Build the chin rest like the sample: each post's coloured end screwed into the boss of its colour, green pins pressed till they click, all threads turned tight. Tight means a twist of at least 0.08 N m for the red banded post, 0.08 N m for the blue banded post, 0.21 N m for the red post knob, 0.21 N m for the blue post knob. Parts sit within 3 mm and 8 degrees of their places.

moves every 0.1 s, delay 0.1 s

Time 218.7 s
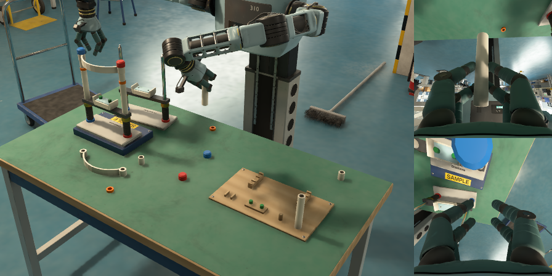C531 R391682712500600500406500533029t518477631i519523631m481523631r481478631e435637774 L499683645543572555421501561016t519514631i519482631m481493628r481506628e551631622

L457467570502469500500t500489496i500517493m500507497r500493497e493485510
L457467569501468500500e493488509
L457466569501468501500e493485511
L458467569501468501500i500516494m500506497e491482514
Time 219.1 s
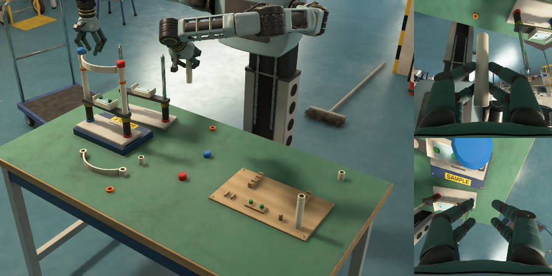C531 R391683712500600500406500533029t518477631i519523631m481523631r481478631e435637774 L484673667522571567405501530016t519514631i519482631m481494628r481506628e549625625

L458467569501469501500e489479519
L459467568501469501500e487476524
L460468567502470501500e486475528
L463473562502472501500
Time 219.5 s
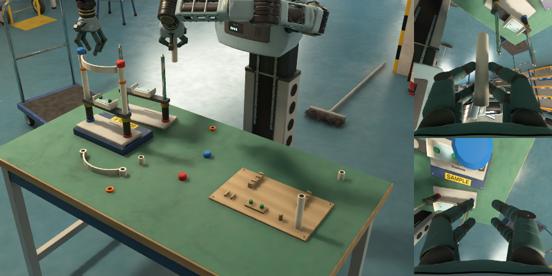C531 R391683712500600500406500533029t518477631i519523631m481523631r481478631e435637774 L470662690498572570400500497016t519514631i519482631m481494628r481506628e546618631

L471487550501478501500
L480502535501484501500
L489508519
hold
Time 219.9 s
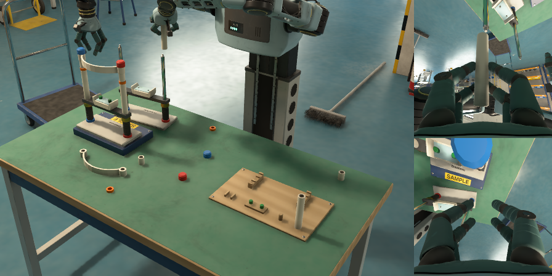C531 R391683712500600500406500533029t518477631i519523631m481523631r481478631e435637774 L460659705482571568403500474016t519514631i519482631m481494628r481506628e542612639

L499502503
hold
hold
hold
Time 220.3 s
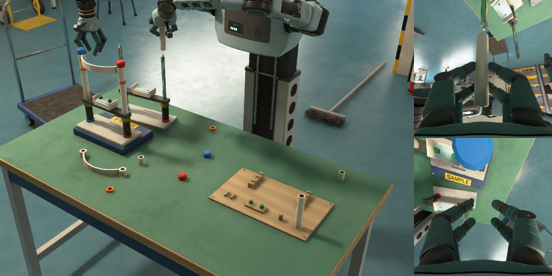C531 R391683712500600500406500533029t518477631i519523631m481523631r481478631e435637774 L459660706480571568404500472016t519514631i519482631m481494628r481506628e541612640

hold
L502500500
L501502500
L501504500499500499500
L500506500
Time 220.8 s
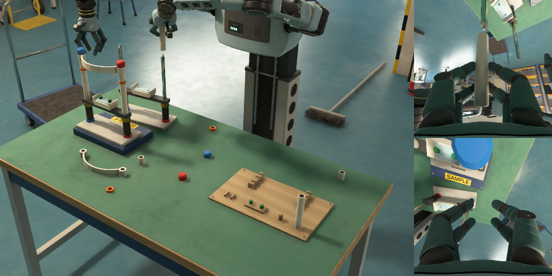C531 R391683712500600500406500533029t518477631i519523631m481523631r481478631e435637774 L459660707480571568404500472016t519514631i519482631m481494628r481506628e541613640

L500506500
L500507500499500499500
L500507500
L500507500
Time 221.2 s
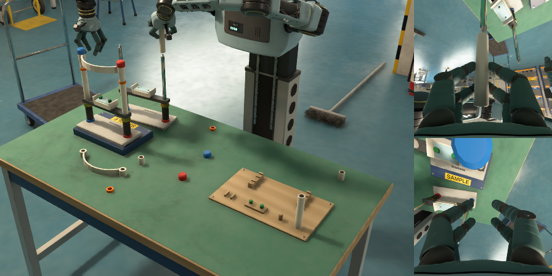C531 R391683712500600500406500533029t518477631i519523631m481523631r481478631e435637774 L458663706481572567404501472016t519514631i519482631m481494628r481506628e540613641

L501506500
L502506500
L502507500
L502507500
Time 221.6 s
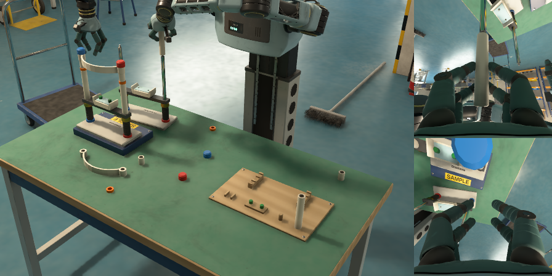C531 R391683712500600500406500533029t518477631i519523631m481523631r481478631e435637774 L458665706481572567404501472016t519514631i519482631m481494628r481506628e539615641

L501507500
L502507501
hold
hold
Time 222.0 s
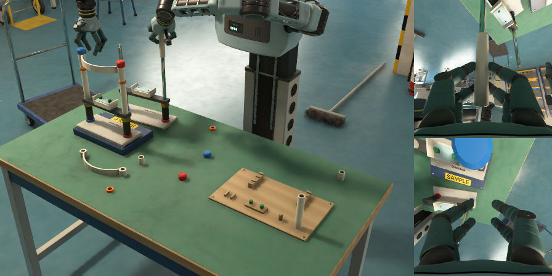C531 R391683712500600500406500533029t518477631i519523631m481523631r481478631e435637774 L458668706481572567404501472016t519514631i519482631m481494628r481506628e539616641

L502500500
hold
hold
L502515500
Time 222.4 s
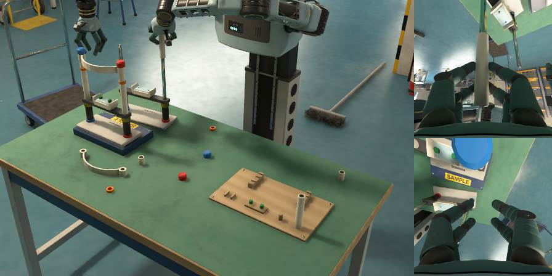C531 R391683712500600500406500533029t518477631i519523631m481523631r481478631e435637774 L458668706481572567404501472016t519514631i519482631m481494628r481506628e539616641

L502532500
L502550501
L501560501
L501567501
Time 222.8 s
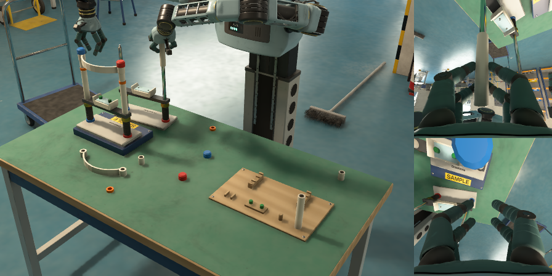C531 R391682712500600500406500533029t518477631i519523631m481523631r481478631e435637774 L458679706481572567404501472016t519514631i519482631m481494628r481506628e538620640

L501569501
L502565501499499500500
L502558501
L502546501t500491496r500494497
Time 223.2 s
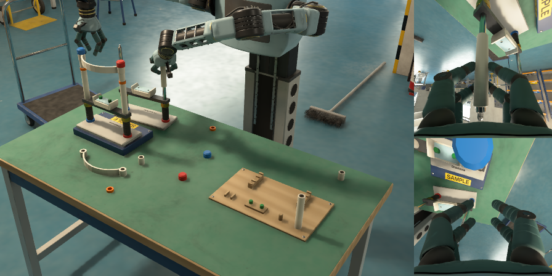C531 R391682712500600500406500533029t518477631i519523631m481523631r481478631e435637774 L458701706481572567404501471016t519514631i519482631m481494628r481506628e534633640

L501534501
L502520501
Lt500489497i500517494m500507497r500493497
Lt500488496i500519492m500509496r500491496
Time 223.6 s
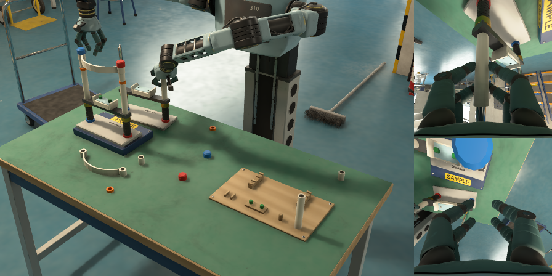C531 R391683712500600500406500533029t518477631i519523631m481523631r481478631e435637774 L458712706481572567404501471016t519514631i519482631m481494628r481506628e533641641

hold
Li500519493m500508497r500492496
Lt500489496i500517494m500507497r500493497
Lt500494498i500509497m500503498r500496498
L501500501t499500500i500500499m500500499r500499500
Lt500502500i500498500m500498500r500502500
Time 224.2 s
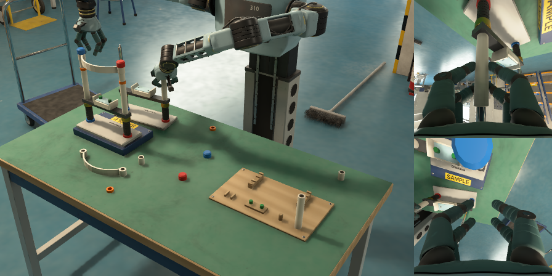C531 R391683712500600500406500533029t518477631i519523631m481523631r481478631e435637774 L458712706481572566404501471016t519514631i519482631m481493628r481506628e533641641

Lt500504500i500496500m500496500r500504500
L501500501t500510500i500490500m500488501r500514501
Lt500516500i500485500m500480502r500521502
Lt500512500i500491500m500482502r500519502
